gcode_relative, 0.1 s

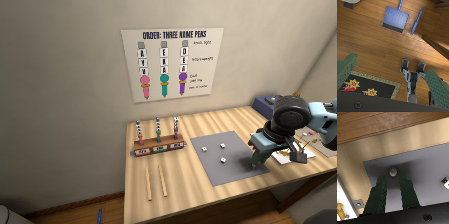R 391 -413 51, 0 0 -100, 9 100 0, 21. L 489 381 245, 0 0 -100, 0 -100 0, 110. Base. Head -18 36. Camera 222 -27 464, 77 -25 -59, -31 -95 0

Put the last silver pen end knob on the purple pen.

T1 G91 G1 X0.7 Y0.3 Z-6.8
